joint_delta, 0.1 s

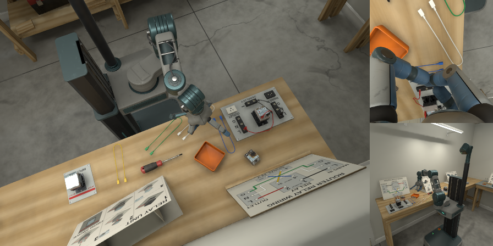R joints -18 117 25 82 -33 75 -102, 231 -353 1004, 15 5 -99, 82 56 15, 14, tips 0 -17 127, -10 0 144, 0 17 127, -129 0 134. Torso joints 574. Base. Camera 77 -739 1996, 8 38 -92, 93 -37 -7

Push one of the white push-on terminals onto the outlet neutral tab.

R528480487527517489692499t500500500i490500490m500500500r500500500 B500500500
